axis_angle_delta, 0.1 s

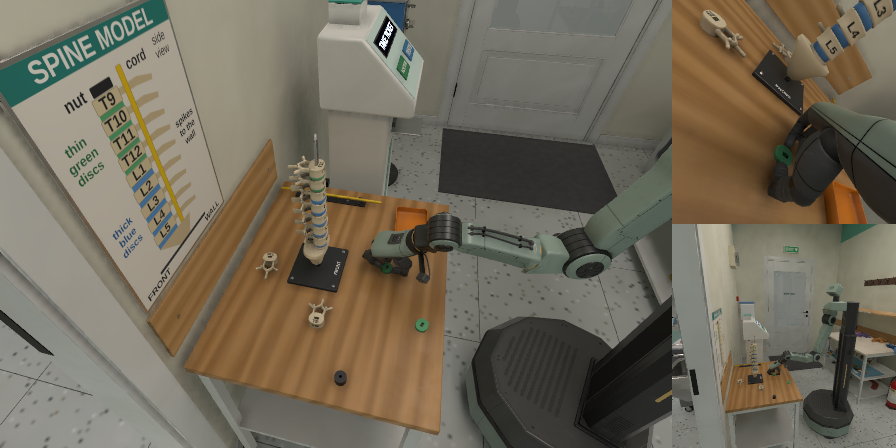R 596 281 -1, 4 -20 -98, 98 19 0, 17, tips 23 31 129, 23 80 130, 8 53 82, -13 50 73. Base. Camera 319 886 825, 43 -57 -71, -80 -59 -1

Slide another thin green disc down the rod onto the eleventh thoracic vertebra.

position: 0.0 -0.1 -0.1; rotation: -0.61 0.78 0.12 0.2; gripper: 2.1; thumb: 0.0 -0.2 0.0; index: -0.1 0.4 0.1; middle: 0.0 0.0 0.0; ring: 0.0 0.0 0.0
base: 0.0 0.0 0.0
